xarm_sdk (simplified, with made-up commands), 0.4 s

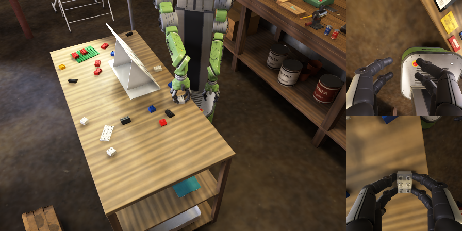R 628 77 821, 0 0 -100, -46 89 0, 28, tips 18 -21 147, 18 23 147, -18 22 147, -18 -22 148. L 249 207 503, 0 0 -100, 0 -100 0, 49, tips 18 33 146, 18 -33 146, -18 -33 146, -18 33 146. Base. Camera 1704 337 1865, -66 -19 -73, -26 97 -2
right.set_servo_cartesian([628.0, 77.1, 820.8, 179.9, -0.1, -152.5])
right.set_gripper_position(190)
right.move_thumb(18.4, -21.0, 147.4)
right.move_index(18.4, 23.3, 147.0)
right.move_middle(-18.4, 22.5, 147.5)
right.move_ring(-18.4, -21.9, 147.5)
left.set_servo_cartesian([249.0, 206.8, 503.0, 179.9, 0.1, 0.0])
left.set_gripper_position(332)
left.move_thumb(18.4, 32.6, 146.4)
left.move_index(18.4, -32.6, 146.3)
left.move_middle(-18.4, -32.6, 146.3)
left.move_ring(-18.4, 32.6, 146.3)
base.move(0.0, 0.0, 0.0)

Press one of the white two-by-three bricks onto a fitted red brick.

right.set_servo_cartesian([629.3, 70.5, 847.1, 179.9, -0.1, -152.5])
right.set_gripper_position(68)
right.move_thumb(18.4, 7.3, 132.8)
right.move_index(18.4, -15.5, 126.1)
right.move_middle(-18.4, -16.8, 125.4)
right.move_ring(-18.4, 17.2, 125.5)
left.set_servo_cartesian([249.0, 206.9, 503.0, 179.9, 0.1, 0.0])
left.set_gripper_position(335)
left.move_thumb(18.4, 32.9, 146.5)
left.move_index(18.4, -33.3, 146.1)
left.move_middle(-18.4, -33.3, 146.1)
left.move_ring(-18.4, 33.3, 146.1)
